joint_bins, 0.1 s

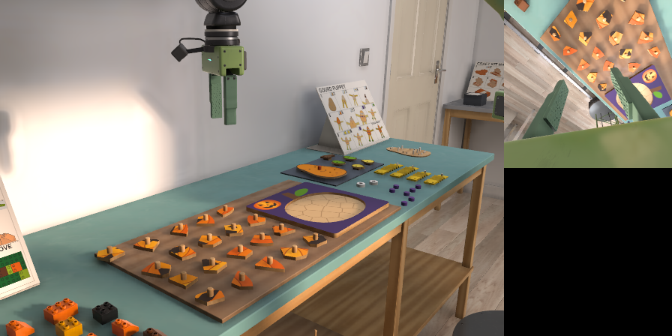R joints -6 56 66 0 58 0, 1064 109 328, -1 0 -100, 11 -99 0, 68. Torso joints 828. Base. Camera 1290 1028 497, -29 -92 -28, -95 30 0

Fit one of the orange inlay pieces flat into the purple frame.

126 124 140 128 121 127 69 128 128 128 128
